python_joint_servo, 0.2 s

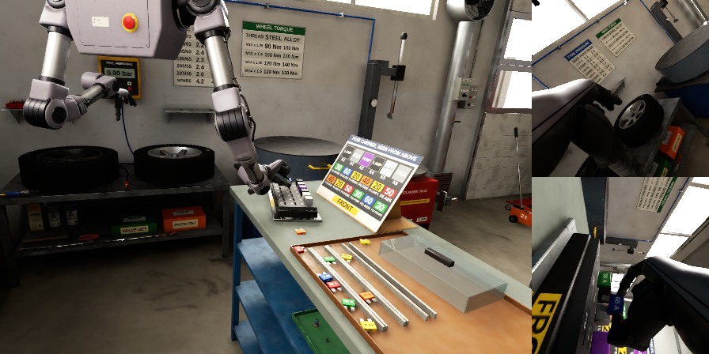R joints -22 19 64 -118 -43 97, 332 -484 89, 31 -85 -42, 93 17 33, 14, tips 16 26 108, 22 65 110, 5 45 62, -12 43 56, -28 41 50. L joints -25 5 135 0 -45 -2, 408 288 310, 47 8 -88, -88 10 -46, 96, tips 15 12 123, 26 -105 124, 5 -106 125, -16 -106 122, -40 -102 103. Torso joints 714. Base. Camera -1001 -590 508, 94 15 -29, 18 -98 5
right.servo_j([-0.383, 0.331, 1.125, -2.058, -0.754, 1.692])
right.gripper.move(0.014)
right.move_thumb(0.016, 0.026, 0.108)
right.move_index(0.022, 0.065, 0.110)
right.move_middle(0.005, 0.045, 0.062)
right.move_ring(-0.012, 0.043, 0.056)
right.move_little(-0.028, 0.041, 0.050)
left.servo_j([-0.437, 0.086, 2.357, -0.004, -0.785, -0.040])
left.gripper.move(0.096)
left.move_thumb(0.015, 0.012, 0.123)
left.move_index(0.026, -0.105, 0.124)
left.move_middle(0.005, -0.106, 0.125)
left.move_ring(-0.016, -0.106, 0.122)
left.move_little(-0.040, -0.102, 0.103)
torso.move(0.714)
base.move(0.000, 0.000, 0.000)

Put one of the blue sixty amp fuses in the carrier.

right.servo_j([-0.373, 0.330, 1.101, -2.074, -0.756, 1.715])
right.gripper.move(0.000)
right.move_thumb(0.017, 0.035, 0.105)
right.move_index(0.021, 0.057, 0.106)
right.move_ring(-0.012, 0.043, 0.055)
